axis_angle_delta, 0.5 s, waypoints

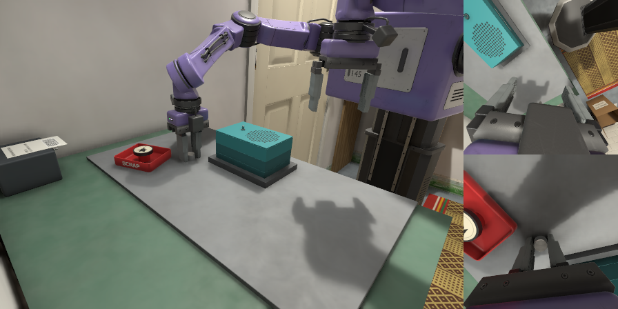R 623 -168 22, 0 0 -100, -98 -18 0, 29. L 397 94 191, 0 0 -100, -86 50 0, 94. Base. Camera 866 448 325, -47 -78 -42, -86 51 2

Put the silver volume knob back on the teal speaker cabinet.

right position: 0.0 0.0 1.4; rotation: 0.04 0.10 0.99 1.0; gripper: 0.0
left position: 0.0 0.0 0.0; gripper: 9.4
base: 0.0 0.0 0.0
